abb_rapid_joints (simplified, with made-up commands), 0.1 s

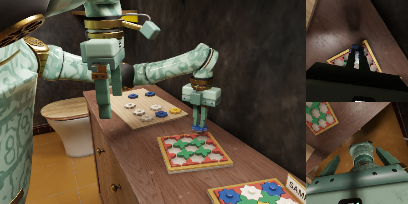R joints 136 13 -89 105 -96 110 -123, 412 3 1000, 0 0 -100, 0 -100 0, 110. L joints 81 33 -47 77 116 -142 -37, 630 280 814, 0 0 -100, 85 -53 0, 12. Torso joints 167. Base. Camera 515 -450 1169, -4 93 -36, 100 4 -3
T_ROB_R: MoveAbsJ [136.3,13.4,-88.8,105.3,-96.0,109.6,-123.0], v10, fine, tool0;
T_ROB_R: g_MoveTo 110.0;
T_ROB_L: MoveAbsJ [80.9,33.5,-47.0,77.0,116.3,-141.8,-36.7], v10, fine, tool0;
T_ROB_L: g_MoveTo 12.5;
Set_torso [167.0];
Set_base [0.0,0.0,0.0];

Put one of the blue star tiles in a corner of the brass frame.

T_ROB_L: MoveAbsJ [80.9,30.1,-47.3,74.8,113.5,-140.9,-38.4], v200, fine, tool0;
T_ROB_L: g_MoveTo 0.2;
